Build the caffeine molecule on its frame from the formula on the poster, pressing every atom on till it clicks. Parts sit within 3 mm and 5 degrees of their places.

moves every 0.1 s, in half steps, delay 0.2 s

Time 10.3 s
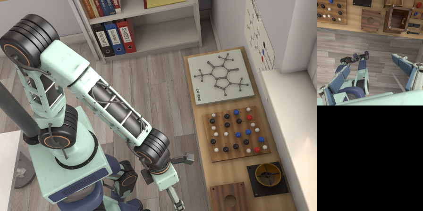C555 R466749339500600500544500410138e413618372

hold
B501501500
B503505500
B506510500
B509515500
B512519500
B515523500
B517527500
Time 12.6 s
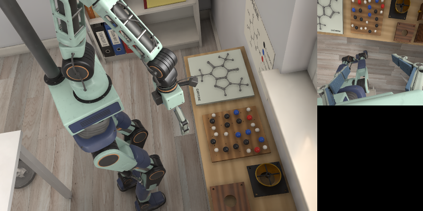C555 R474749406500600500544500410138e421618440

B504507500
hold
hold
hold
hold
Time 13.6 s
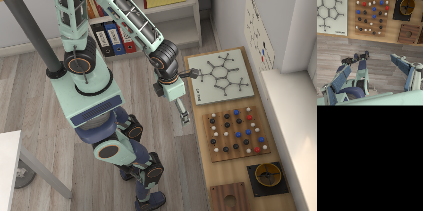C555 R476749411500600500543500410121e425618444

R582538528501510498460
R593544533500510496460
R595548531501512494460
R595552531501514494473
R592556530501514494500
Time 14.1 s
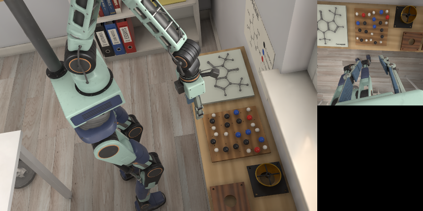C555 R497759419501600501536500407050e445627447

R590560529501516494500
R584566527501516494500
R582574528501518492500
R575582524501520492500
R564588520501520492500
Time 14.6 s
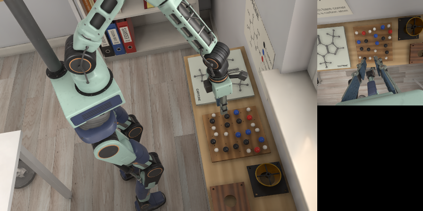C555 R521776427505600501522500402030e465643451

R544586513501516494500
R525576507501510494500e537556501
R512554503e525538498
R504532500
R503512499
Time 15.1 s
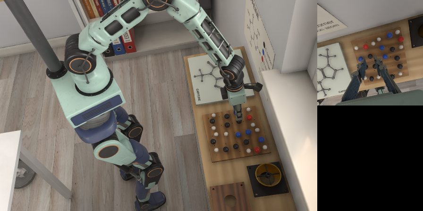C555 R533798431510600501508500400030e478660452

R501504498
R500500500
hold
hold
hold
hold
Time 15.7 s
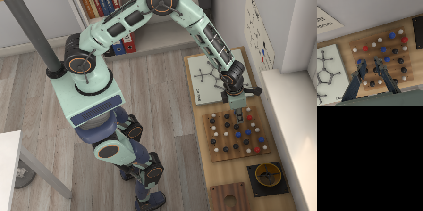C555 R534800431511599501508500400030e479661451

R499498497500504500500
R499498497500510500500
R497498497500516500500
R496498494500522500500
R495498491500530500500
R493498490500534500500
R494500489500534500500
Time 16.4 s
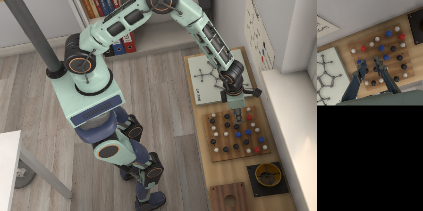C555 R533800430511599499493500400030e478660454

R496500489502536501500
R496500489500536500500
R495500491500534500500
R493500490500534500500
R494502489500534500500
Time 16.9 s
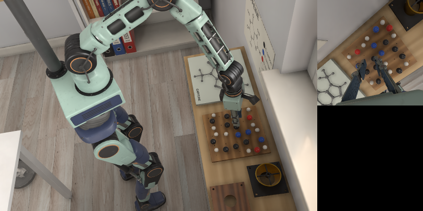C555 R532800427510599496461500408030e479662458

R495504491500532500500
R496504494500526500500
R498504495500518500500
R499506497500510500500
R499504497
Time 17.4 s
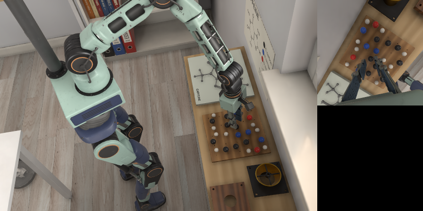C555 R530801425508600494437501422030e479664461

hold
hold
hold
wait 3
R501512503
R501524503
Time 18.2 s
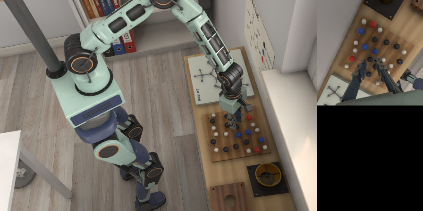C555 R530801424508600494435501424030e479664461

R499526502
R500520500
R500514500
R500510500
hold
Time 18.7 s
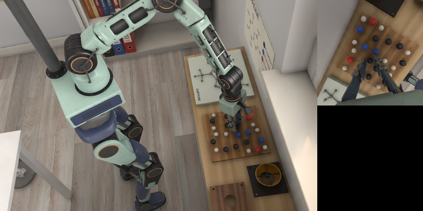C555 R530807425508600494435501424030e481668460

hold
R500500500500500500470
hold
hold
hold
